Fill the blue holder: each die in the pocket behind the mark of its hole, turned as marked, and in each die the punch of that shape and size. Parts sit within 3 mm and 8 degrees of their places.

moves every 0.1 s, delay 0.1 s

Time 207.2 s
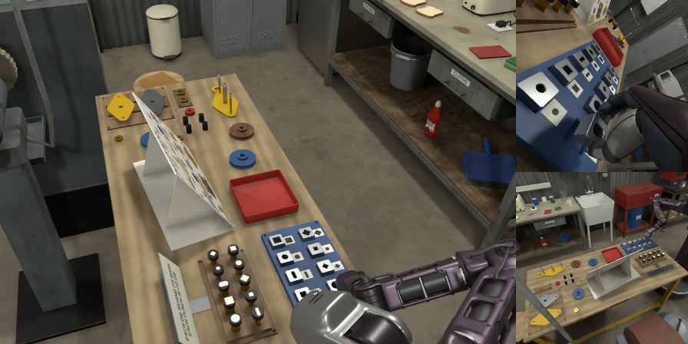C541 R553743418518597515468491594031t512517604i520560605m507560605r492536547l482535543e616676390

hold
hold
hold
R499499500501500499500t503524493
R499501500502501499500
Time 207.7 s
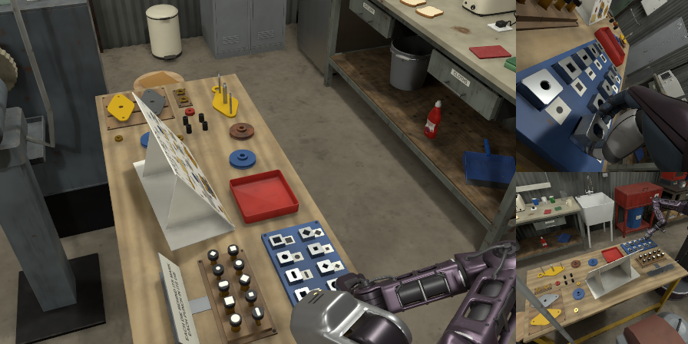C541 R553744418518597515468491594031t512517604i520560605m507560605r492536547l482535543e616678390

R499503500
R500503500501501500500
R501503499500501499500
R501502498
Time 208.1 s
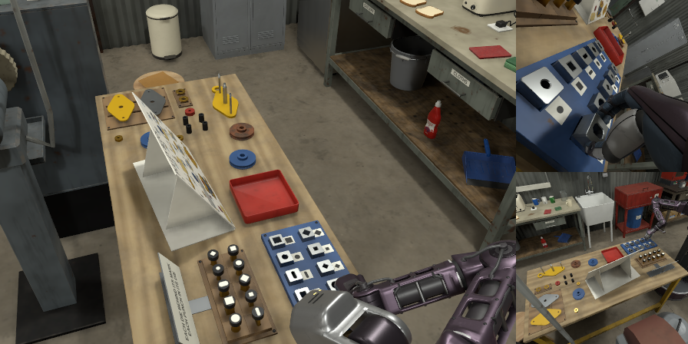C541 R553746419519597517469490595031t512517604i520560605m507560605r492536547l482535543e615678391

R500501499498500495500
R497503500495500491500
R496504501495500490500
R497504501e480484513
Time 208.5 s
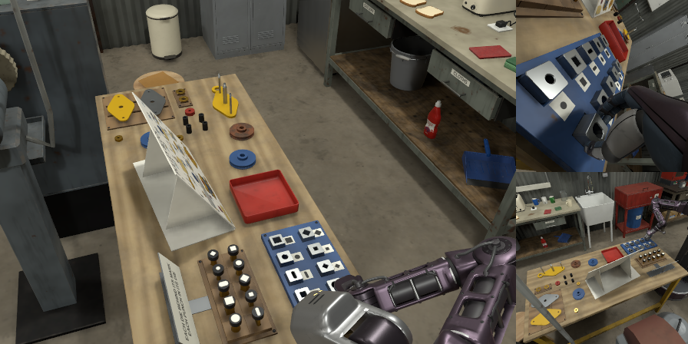C541 R553747418526596513469496595031t513517604i520560605m507560605r492536547l482535543e612678393

R498503500499500498500e487487508
R499503500e495495503
R499503500e498501501
Re499501500
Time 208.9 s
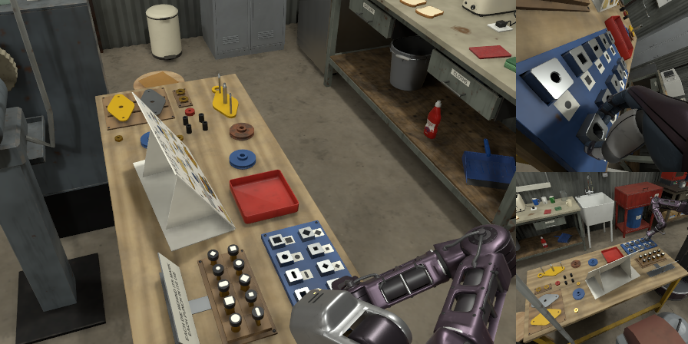C541 R553748419530595511469499595031t513517604i520560605m507560605r492536547l482535543e607674397

R499501500
Rt504525493i498488497m499490497
hold
R499499500
hold
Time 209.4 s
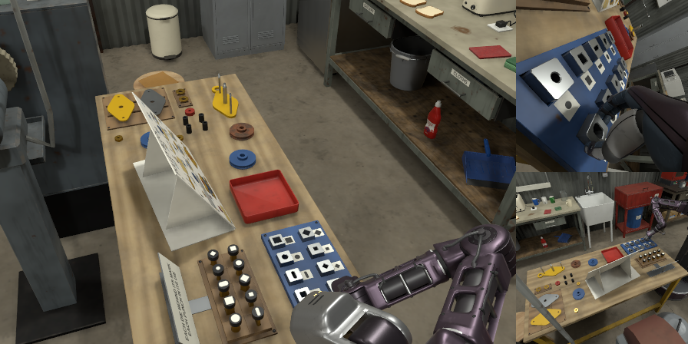C541 R553748419530595511469499595031t513517604i519560605m506560605r492536547l482535543e607674397

R499500500
hold
R499499500500500500500
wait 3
R499499499500500500500
hold
hold
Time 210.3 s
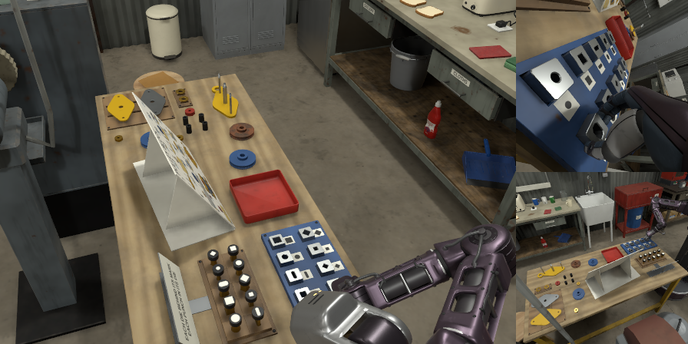C541 R553748419530595510469499595031t513517604i519560605m506560605r492536547l482535543e607674397

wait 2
R499500500t501514497i500493499m499494498
R499501500t500501500i500499500m500499500
R499502500501500500500t500498500i500502500m500502500
Rt500496500i499504500m501504500
Rt501497500i500505500m500505500
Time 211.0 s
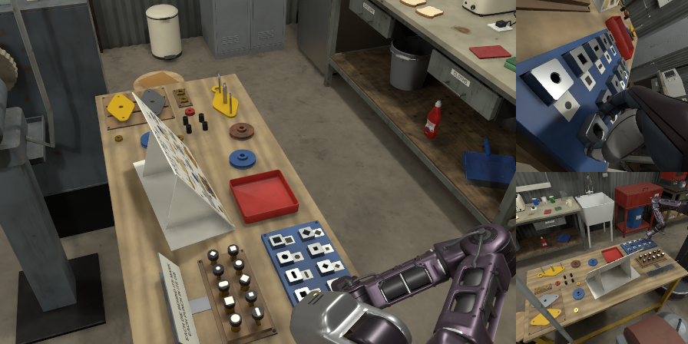C541 R552748419530595511469499595034t513515605i520560605m506561605r492536547l482535543e607674397

Rm500503500
Ri500504500
Rt500499500i500504500
hold
Ri501504501
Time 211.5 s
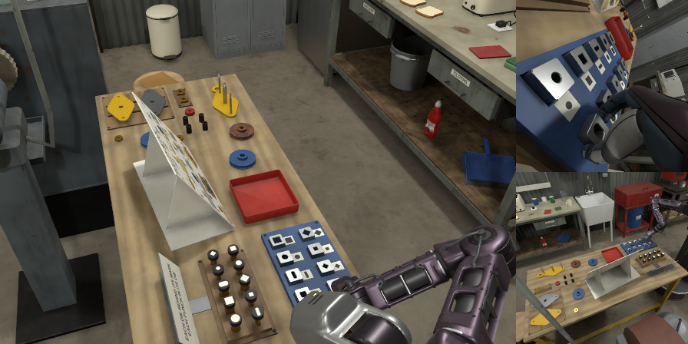C541 R552749419529595511469498595041t514512605i519565605m506565605r492536547l482535543e607674397

R500497499
R499489499
R494480499500498500500i500499500r500499501l500500501
R486472499499494501500t499500500m500501500r500498503l501498502
R475472498498491503500t499501500r500498505l500498504
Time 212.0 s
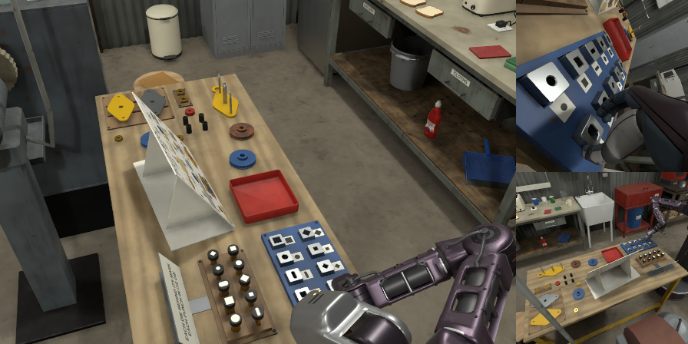C541 R552745419529595511468499595043t514511605i520567606m506565605r492536547l482535543e607673396

R463477498498488505500i500499500m499501500l500499503e486483507
R454484499497485505500l500500502e476485512
R449490499497483506500t500501500r500500502l501500501e474489513
R448494499496482506500l501500501
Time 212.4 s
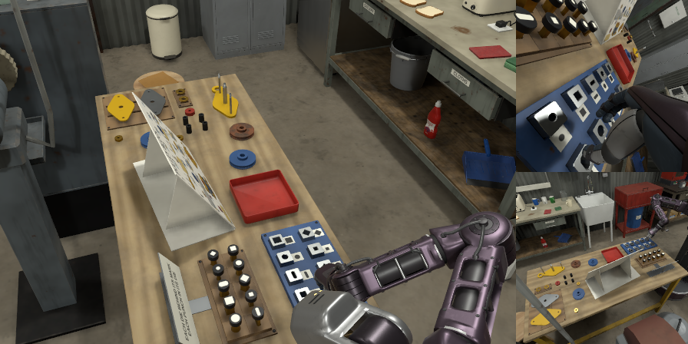C541 R539736418522597513453499589041t513512605i519566605m505566605r492534552l482533547e602666399

R448495498496482506500r500500502l500500501
R450495498495482506500r500500502l500500501
R450495499495482506500l500500501
R449495499495482505500r500500502l500500501e471495509
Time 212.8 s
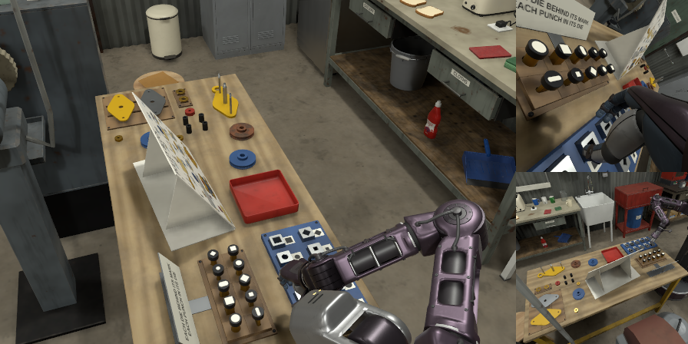C541 R518734418512599511434500575041t513512605i519565605m505566605r492534554l482533548e591664403

R447495499495483505500l500500501e465493508
R448495499495484504500l500500501
R451497499495485504500
R457500499495487503500l501500501
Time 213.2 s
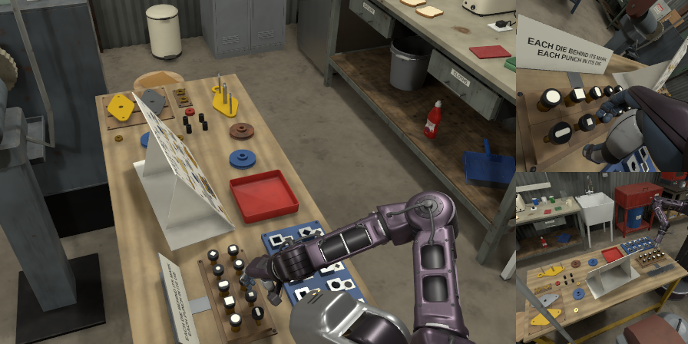C541 R498732417505600506418500557041t513513605i519565605m505566605r492534556l482533549e578662407

R466507499496490503500
R476511499498494502500
R487512499499497501500
R495509499
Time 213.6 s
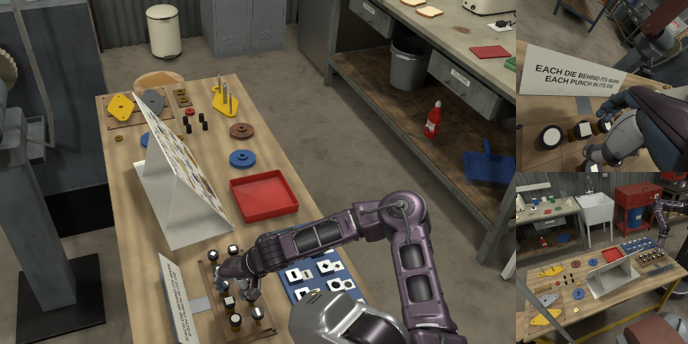C541 R484734417501600500411501545041t513513605i519565605m505566605r492534556l482533550e567664408

R499505499
hold
hold
hold
